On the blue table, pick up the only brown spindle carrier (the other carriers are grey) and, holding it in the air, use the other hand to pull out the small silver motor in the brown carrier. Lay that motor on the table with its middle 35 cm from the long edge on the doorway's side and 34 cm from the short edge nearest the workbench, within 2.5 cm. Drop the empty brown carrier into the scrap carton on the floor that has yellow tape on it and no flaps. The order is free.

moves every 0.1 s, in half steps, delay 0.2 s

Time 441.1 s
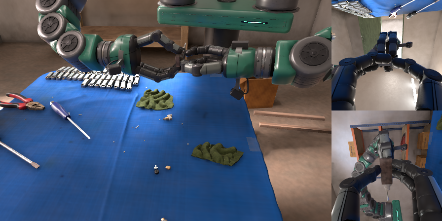C534 R504547375597498474502600500017t500482645i512516646m488516646e445507439 L509548373407510535464491407012t500518632i512500624m488477634e595497389

L504500507
L508500509
L509500511
L509500511
hold
Lt500479485i500503500m500515493
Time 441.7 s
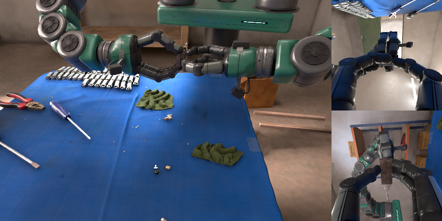C534 R505547375597498474502600500017t500482645i512516646m488516646e445507439 L509548374407510535464491407013t500519633i512500624m488479634e596496389

Ri500482492 Lt500490495m500504503
Lt500505505i500496506m500494508
L502500499t500502505i500498506m500498507
Lt500499500i500499502m500499502
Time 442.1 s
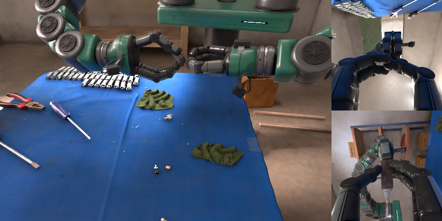C534 R504547374596498473502600500014t500483645i512513645m488516646e444507439 L510548375407510535464491407000t500504626i512498626m488497626e596496389

Lt500489493i500506497m500507496
L500500500t500487491i500509494m500509494
L506500498t500492494i500506497m500506497
L514500496t500504500i500496500m500496500
